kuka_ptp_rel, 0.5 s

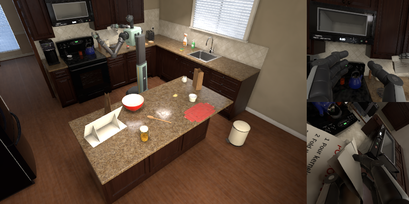R joints 50 52 -32 108 -27 -13 24, 722 -173 1440, 82 57 -1, -43 64 64, 0, tips 0 -6 142, 23 -4 145, 0 11 151, -23 -6 144. L joints 12 30 56 120 -69 6 153, 527 441 1469, 88 -40 26, -42 -91 1, 46, tips 0 33 145, 23 -31 147, 0 -31 147, -23 -31 147. Torso joints 925. Base. Camera -1996 2550 2303, 43 -68 -59, -85 -53 0

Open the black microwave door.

R: GRIP(0.1)
L: GRIP(46.3)
